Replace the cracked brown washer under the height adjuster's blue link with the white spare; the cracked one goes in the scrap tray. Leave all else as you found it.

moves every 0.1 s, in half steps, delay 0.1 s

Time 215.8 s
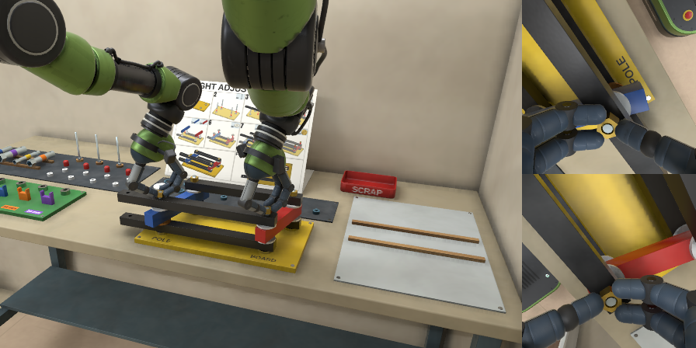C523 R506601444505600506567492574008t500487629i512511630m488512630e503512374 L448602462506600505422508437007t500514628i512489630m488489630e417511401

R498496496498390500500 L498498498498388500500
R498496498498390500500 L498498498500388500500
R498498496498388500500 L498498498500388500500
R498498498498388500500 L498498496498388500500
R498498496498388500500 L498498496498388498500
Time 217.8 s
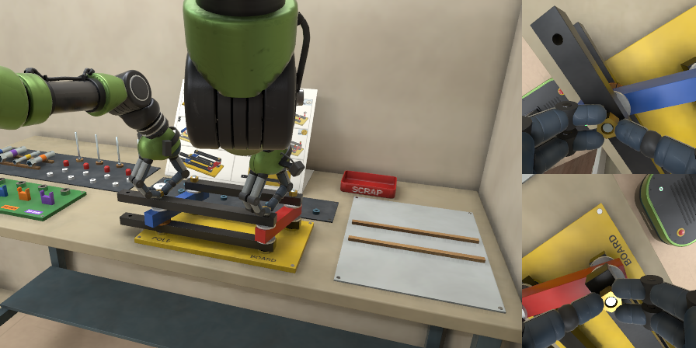C523 R505601444496600494435492424008t500487629i512511630m488512630e496523350 L447601462494600495576508565007t500514628i512489630m488489630e401524377

R500494498502480500500t500499500i500499500m500499500 L500494498500480500500t500499500i500501500m500501500
R498494498502496500500t500498500i500501500m500501500 L500494498500496500500t500501500i500499500m500499500
R498496498502502500500t500497500i500503500m500503500 Lt500503500i500497500m500497500
Rt500497500i500505500m500504500 Lt500504499i500496499m500496499
Rt500493500i500510500m500509500 Lt500508500i500490500m500490500
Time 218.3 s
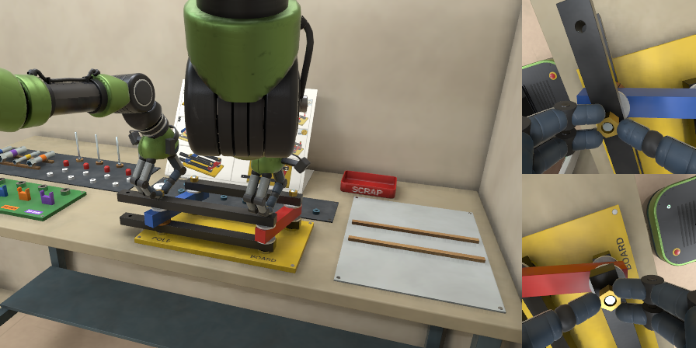C523 R505601444497600494450493413012t500484629i512512630m488513631e497524348 L448601462496600494562507578011t500516629i512488631m488488631e401524376

Rt500493500i500508500 Lt500506500m500491500
Rt500496500
R500498498 Li500498500
R500498498500502500500 L500498498500504500500t500500501
R500498498500512500500 L500498498500514500500
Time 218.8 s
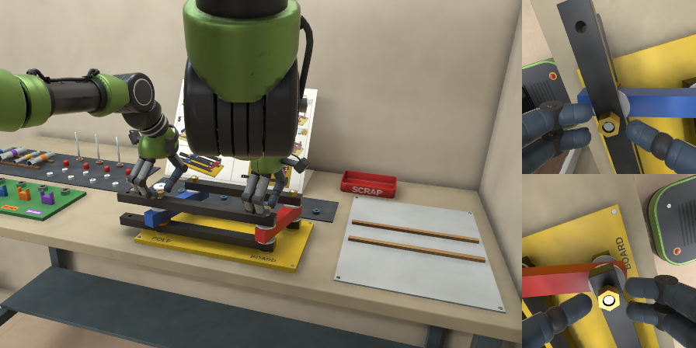C523 R505601444497600494450493414027t500477629i512521631m488521631e497524348 L448601462496600494563507578027t500523629i512478631m488478631e401524376

R500498498500524500500 L500498498500530500500
R500496498500550500500 L500498498500562500500
R500496498500574500500 L500498498500592500500
R502496500500590500500 L500498500500612498500
R502498500500598498500 L502496500500622498500
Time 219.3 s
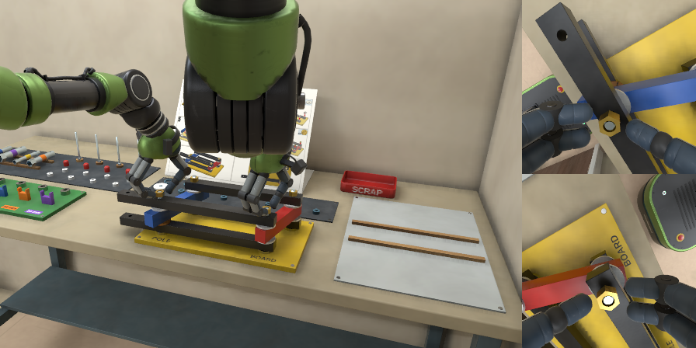C523 R505601444495600495431493428027t500477629i512522631m488522631e496523350 L448601461493600495582508556027t500523630i512478631m488478631e401524378

R502498500500600498500 L502498500500626498500
R500498500500600498500 L504496500500626498500
R500498498500600498500 L502498498500626498500
R500498496500600500500 L500498498500626498500
R500498496500600500500 L500498496498626498500
